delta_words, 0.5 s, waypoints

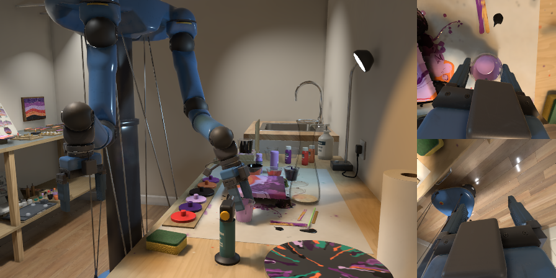R -331 294 842, 0 100 0, -60 0 -80, 94. L 114 368 1023, 33 93 -18, -49 1 -87, 69. Base. Camera 426, 0 15 99, 100 1 0

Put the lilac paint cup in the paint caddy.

R right 0 L right 3 up 29 away 13 ccw 1 close 1 B500500500
